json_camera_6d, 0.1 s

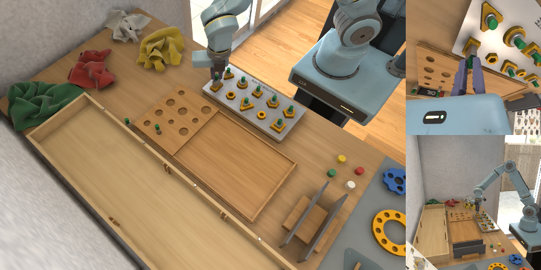R 49 -188 862, 3 51 86, 100 -3 -2, 11. Base. Camera 737, -3 -50 -87
{"arm": {"position": [0.049, -0.188, 0.862], "rotation": [-0.021, -0.861, 0.509, 0.999, -0.035, -0.017], "gripper": 0.011}, "base": [0.000, 0.000, 0.000]}

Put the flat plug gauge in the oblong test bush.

{"arm": {"position": [0.050, -0.184, 0.871], "rotation": [-0.022, -0.861, 0.509, 0.999, -0.035, -0.016], "gripper": 0.000}, "base": [0.000, 0.000, 0.000]}
